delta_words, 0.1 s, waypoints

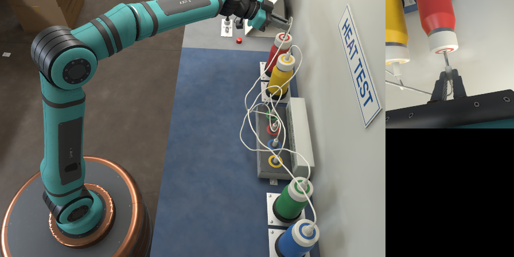R 308 678 880, 92 39 -8, 9 0 100, 12. Camera 906, -1 83 56, 100 1 0

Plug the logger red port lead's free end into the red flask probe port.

R down 10 tipaway 0 close 12
